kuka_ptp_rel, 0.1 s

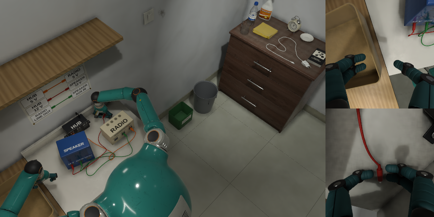R joints 98 62 -88 69 92 -71 8, 614 -336 0, 3 -7 -100, 93 37 0, 23, tips 0 -21 129, 12 19 130, -12 20 131. L joints 125 87 -88 126 -83 78 -56, 455 233 202, 21 -1 -98, -52 -85 -11, 60, tips 0 39 137, 12 -38 139, -12 -38 138. Torso joints 403. Base. Camera -362 333 1553, 35 -49 -80, -81 -58 0

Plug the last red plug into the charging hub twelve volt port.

R: PTP_REL {A1 0.01, A2 0.04, A3 0.00, A4 0.07, A5 -0.01, A6 0.01, A7 0.03}
R: GRIP(14.3)
L: GRIP(59.7)
